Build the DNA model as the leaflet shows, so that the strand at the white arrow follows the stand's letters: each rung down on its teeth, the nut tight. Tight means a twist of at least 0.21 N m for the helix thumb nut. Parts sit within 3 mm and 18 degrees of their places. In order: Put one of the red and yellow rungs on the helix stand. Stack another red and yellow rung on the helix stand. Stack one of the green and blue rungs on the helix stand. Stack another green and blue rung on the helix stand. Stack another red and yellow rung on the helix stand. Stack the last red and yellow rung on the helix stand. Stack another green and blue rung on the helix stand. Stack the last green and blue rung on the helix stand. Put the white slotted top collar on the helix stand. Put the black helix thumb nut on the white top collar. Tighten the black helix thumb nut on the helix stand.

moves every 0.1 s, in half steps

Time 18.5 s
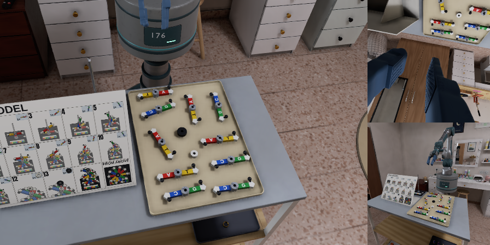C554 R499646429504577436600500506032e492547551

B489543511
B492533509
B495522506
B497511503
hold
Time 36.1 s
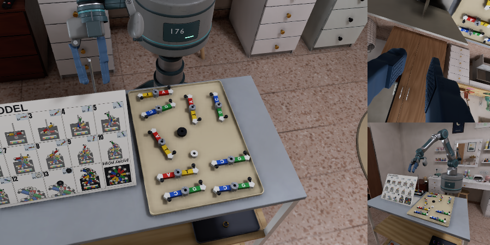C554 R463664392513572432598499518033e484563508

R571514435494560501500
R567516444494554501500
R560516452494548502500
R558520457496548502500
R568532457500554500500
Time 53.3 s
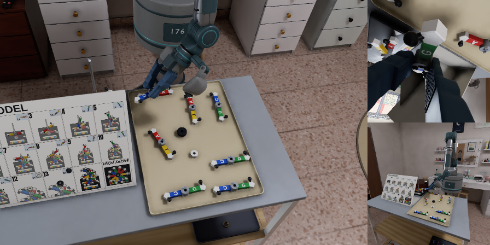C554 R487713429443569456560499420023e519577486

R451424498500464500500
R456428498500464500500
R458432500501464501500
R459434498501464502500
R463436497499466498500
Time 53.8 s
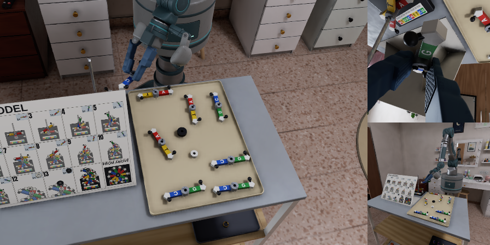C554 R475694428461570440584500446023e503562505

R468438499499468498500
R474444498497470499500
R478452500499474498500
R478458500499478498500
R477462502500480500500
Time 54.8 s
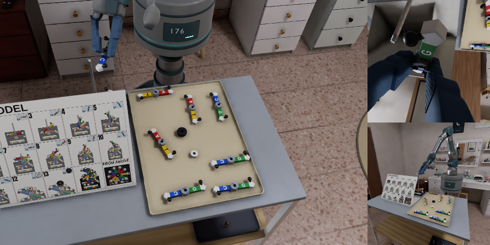C554 R458673428488570429599500483023e492553527

R453478500500486502500
R444488501500490500500
R440496502500494500500
R450500503500496500500
R466500503
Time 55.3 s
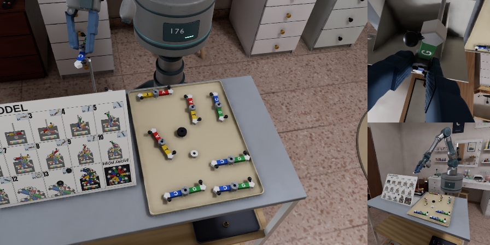C554 R444670428493570428600500491023e485555526

R480500504
R490500503
R494500502
R496498502
hold
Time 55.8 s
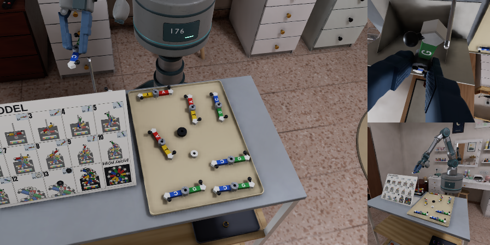C554 R439671428493570428600501491023e483556525

hold
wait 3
R504496504
hold
hold
hold
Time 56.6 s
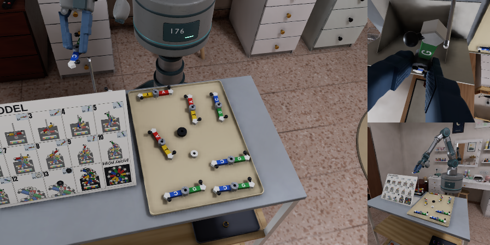C554 R440671428493570428600501491023e483556525

R518502503500500498500
R536506501
R538508501500500498500
R528510502
R514514503
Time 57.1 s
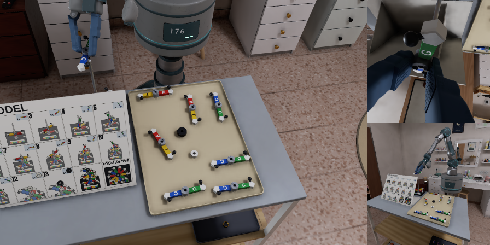C554 R446673427494570429600499491023e485555524

R506520501
R502530502
R502540502
R502560504
R502576504
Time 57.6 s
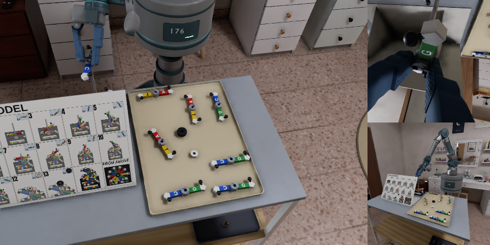C554 R447684427495570429600499491023e480559517

R502586502500500500500
R502586502
R502586502
R502584502
R502576502
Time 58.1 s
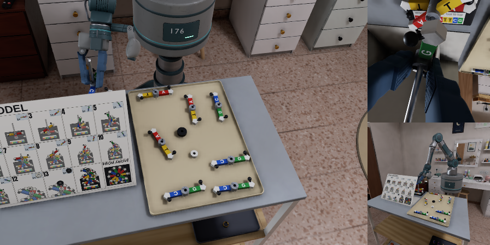C554 R447708427495570429600499491023e469573500

R502562502
R502546502
R502534502
R502522502
R502514502
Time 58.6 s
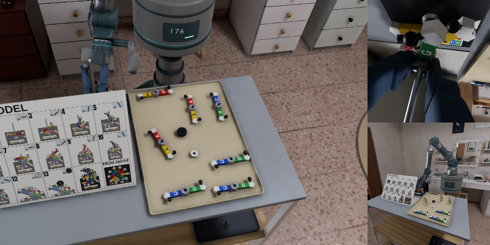C554 R447721427495570429600499491023e463583492

hold
hold
hold
R502500502500500500510
hold
hold
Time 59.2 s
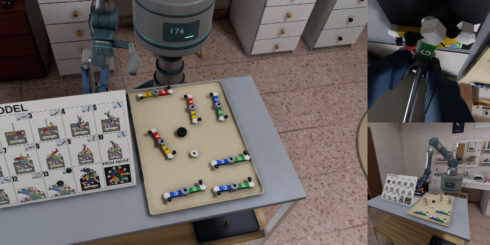C554 R447722427494570429600499491033e463584492

R500496502
hold
hold
hold
R504496504
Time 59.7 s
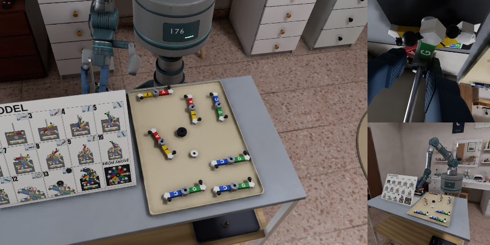C554 R447722427494570429600499491033e463584492

R509494505
R508484517
R505472534
R499458554500500502500
R502448562500504504500
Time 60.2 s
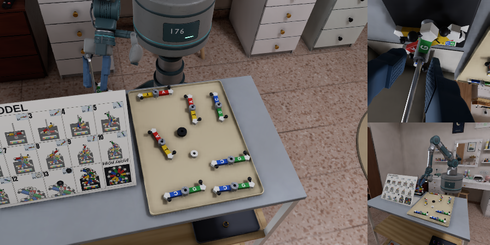C554 R447715436493570429600500491033e464579497

R534452543500508502500
R569466512500514498500
R588484478502520498500
R589498461502524500500
R585502457502526500500
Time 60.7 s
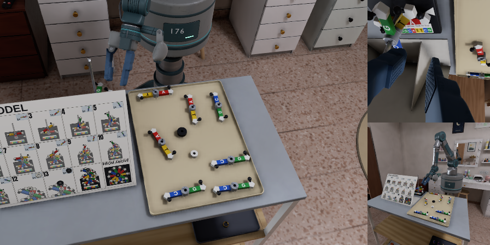C554 R466710433482571432597500474033e482571496

R581502460502526500500
R575500464502526499500
R570500463502528499500
R568502464502528499500
R566502467502528499500
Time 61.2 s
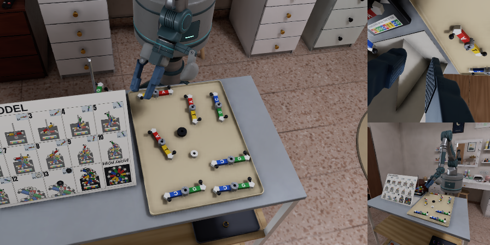C554 R486711423466572440587500450033e506573489

R565500468502526499500
R563500469501526497500
R563500468501528497500
R564500465499528498500
R570500462499530498500
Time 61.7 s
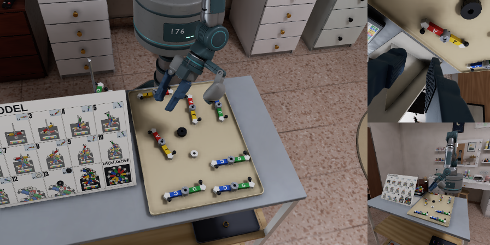C554 R504712413453573451571499430033e523578486

R575500457499532499500
R581502458501534499500
R584504458503536497500
R585502458502536497500
R582502460501532498500
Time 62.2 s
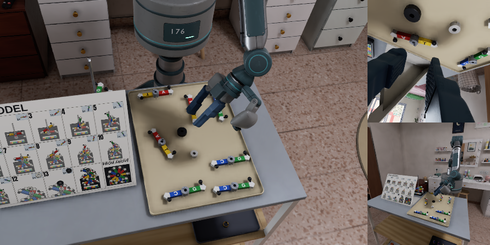C554 R526713401441575470545500411033e539591480

R580502462499528497500
R577504464499524497500
R571502464501520498500
R568504465501518498500
R564504466499516497500
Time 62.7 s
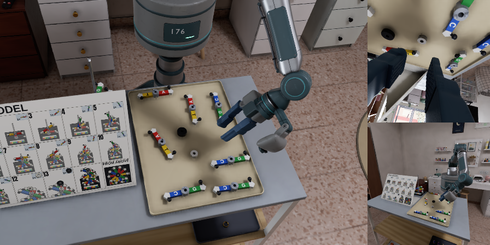C554 R547714391437576484525500403033e550611473

R555510466498512499500
R544526466
R532546468498500500500
R513552480
R498546491500498498500
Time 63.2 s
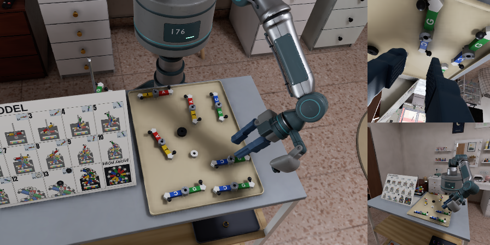C554 R556725383437576486521500402033e556634469

R490528498
R492514500
hold
hold
hold
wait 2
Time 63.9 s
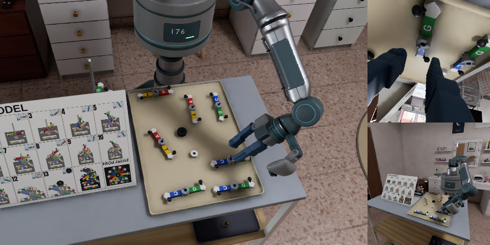C554 R555728382437577486521500402033e555637468

R493496503
hold
hold
hold
R491512504
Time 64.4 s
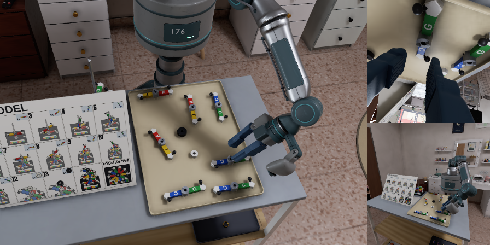C554 R554728382437577486521500402033e555637468

R485526503
R483536502500498500500
R487534503
R491530504
R495522503
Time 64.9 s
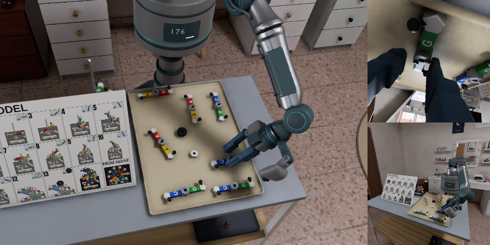C554 R552737383437577486522500403033e554641467

R498512501
hold
hold
R497496503500500500467
hold
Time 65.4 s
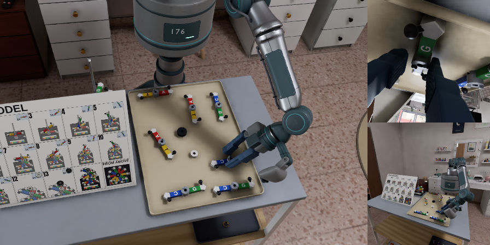C554 R552738383437577486522500403031e554643467

hold
hold
hold
hold
R497478503
R497454505500500498500
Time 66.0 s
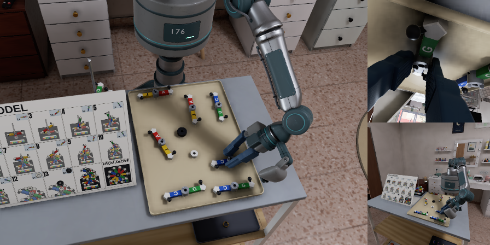C554 R552738383437576486522500403023e554642467

R488428507
R474416512500500500500
R456412522
R438414534
R427420540
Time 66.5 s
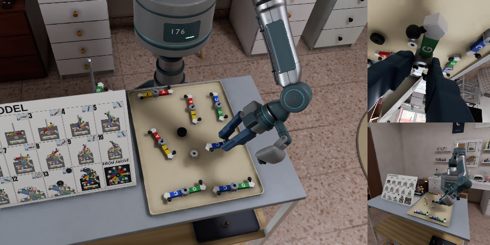C554 R543717387438577485523499403023e549616470

R422426541500500502500
R422430541500492502500
R425432537500482500500
R426430536500470500500
R427430534499462502500
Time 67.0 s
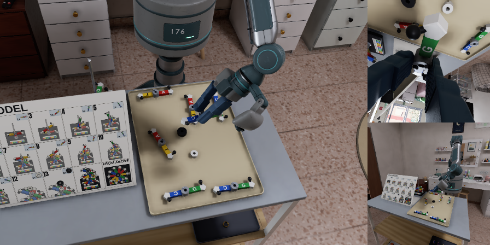C554 R523698397440576476536498407023e536587482

R426430536502454501500
R426432538502448501500
R427432540503444499500
R427434543503440500500
R427434541503438500500
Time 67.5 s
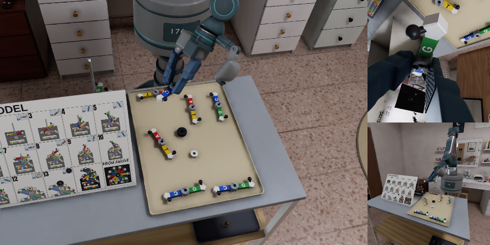C554 R504680407459576450577499436023e518562505

R428436538503438500500
R428440532500440500500
R429446527498442501500
R444460517496456501500
R462478513498472500500
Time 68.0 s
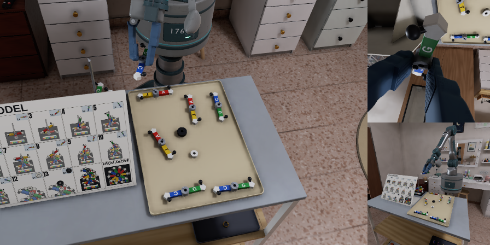C554 R486666414488576436598500482023e502552526

R473488510502482500500
R475488509502482502500
R475488510500482502500
R474488511500482500500
R454496512500472500500
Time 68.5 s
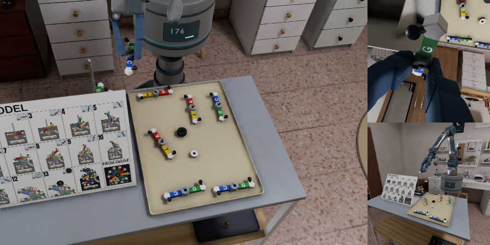C554 R478663417501576435600500503023e498552528

R425508515504458500500
R404518518504450500500
R398524521502452500500
R405524524500460500500
R419520526500468500500
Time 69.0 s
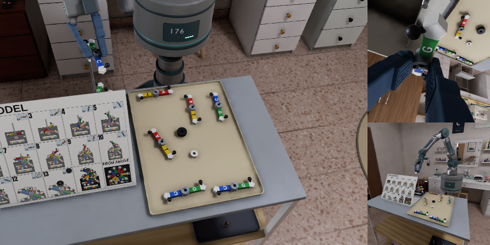C554 R454668421527577442590500543023e480559519

R438514523500480500500
R458510518
R477506512501498503500
R486502508
R492500505
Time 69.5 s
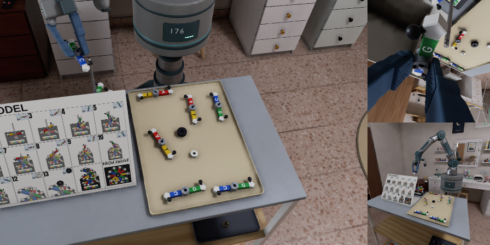C554 R442671425532577445586501551023e472562517

R495500504
hold
hold
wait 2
R502498504
R505498503
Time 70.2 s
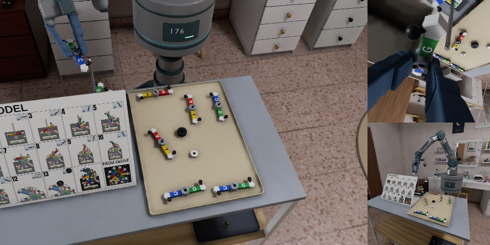C554 R442671426532577445586501551023e471563517

hold
R505496503
hold
hold
R516500512499498497500
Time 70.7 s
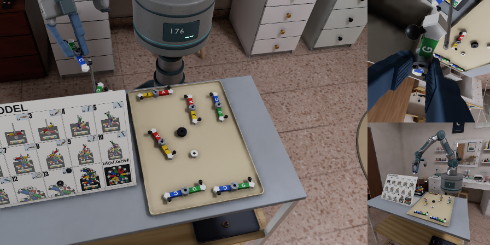C554 R443671426533577445586500551023e471562517

R530504520
R531506521
R526508518501498498500
R517512510
R507516504
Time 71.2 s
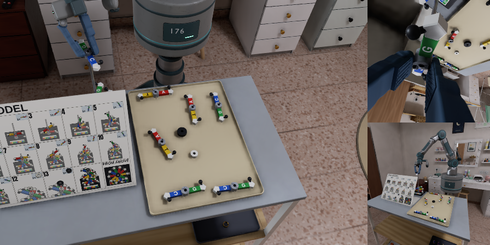C554 R449675429535577446585499553023e473561518

R502520504
R502528504
R502546504
R501566503
R502582501
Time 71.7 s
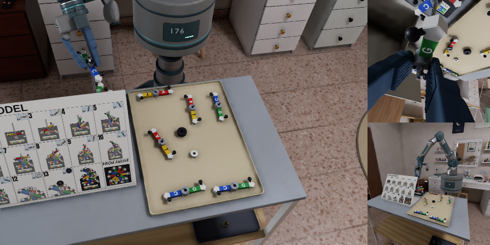C554 R449685429535577446585499553023e469566513

R502584504
R502582504
R502580504
R502572504
R502560504
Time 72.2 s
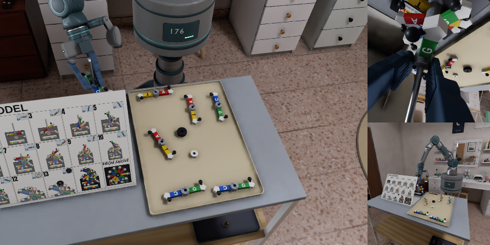C554 R449710429535576446585499553023e459577502

R502544504
R503530502
R503518502
R502512504
R502506504
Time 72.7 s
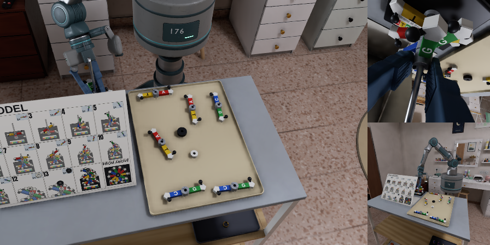C554 R449717429535576446585499553023e456583498

hold
hold
R503500502502500501510
hold
hold
hold
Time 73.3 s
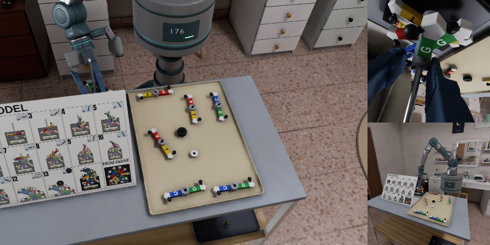C554 R449717429534577446585499553033e456583498

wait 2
R502496504
R504492509
R496482521
R485470533
R473454549498502499500
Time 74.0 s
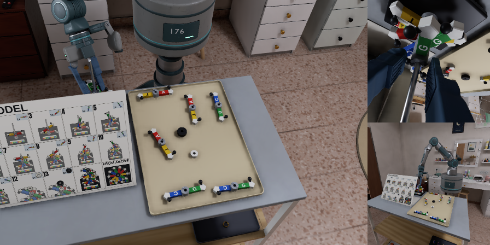C554 R447714433534577446585499552033e456580502

R467440557
R478422557500504500500
R495408544500508500500
R517400526499512502500
R536400513499514502500
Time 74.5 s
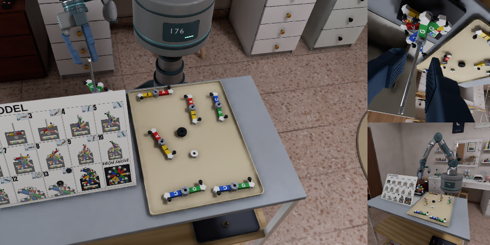C554 R444693445530576443589500547033e464565518

R554406506500514500500
R566414506501514498500
R578426503501516498500
R589438501500516500500
R598454497500516500500
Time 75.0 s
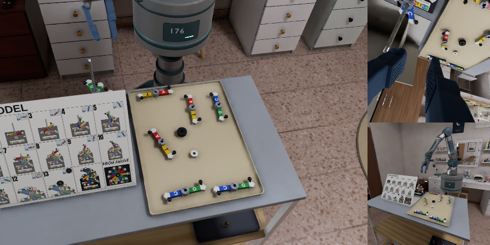C554 R462672446521577439595500533033e489552534

R601466495500516500500
R604480497503516499500
R606488500504514499500
R606494503506512499500
R608494502504510501500
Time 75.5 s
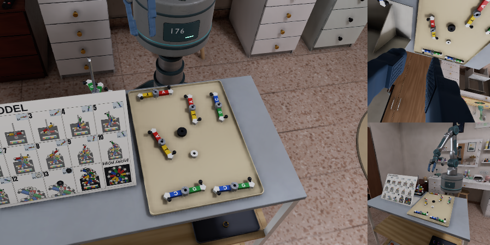C554 R490667444511579440598500518033e503548546

R607492495502508502500
R605490491
R601494489498500500500
R593500490498500500500
R568502494498500500500
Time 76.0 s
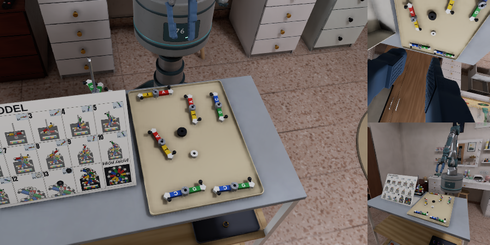C554 R517667442506579439599502513033e508548547

R543502496498498500500
R529502498
R527506498496498497500
R527508498e507502483
R526508500
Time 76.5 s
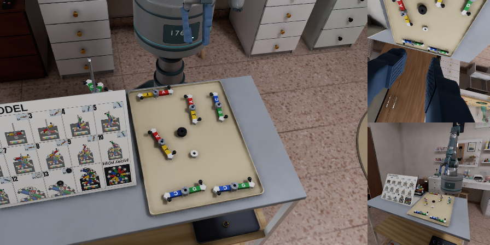C554 R526669441507578438599502513033e509550545

R543522499498498498500
R562554502
R566570508498500500500
R557586513
R544594517
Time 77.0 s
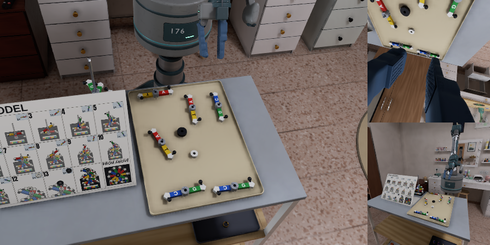C554 R539682441507577437599502513033e518552527

R538596516498498498500
R536598516499498496500
R534600516499498496500
R527600508
R521598497
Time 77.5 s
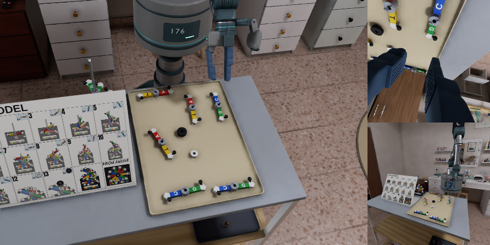C554 R550712444509577436599500514033e536569501

R512584490
R506562489
R502536490
R499518496
R498506498
